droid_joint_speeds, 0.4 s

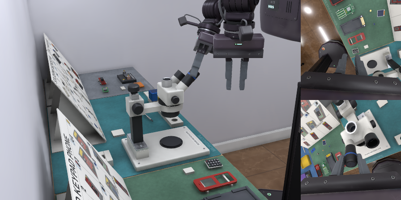R joints 110 15 -109 113 -63 -15 32, 468 39 271, 45 19 -87, -34 -87 -36, 31. L joints 128 51 -125 107 -79 21 23, 465 269 311, -1 0 -100, 88 -47 0, 20. Torso joints 819. Base. Camera 888 914 595, -28 -88 -39, -95 32 -4

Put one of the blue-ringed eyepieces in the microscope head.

[0.00, -0.01, 0.00, 0.00, 0.00, 0.00, 0.01, 0.60, 0.00, 0.00, 0.00, 0.01, 0.00, 0.00, 0.00, 0.82, 0.000, 0.000, 0.000, 0.000]
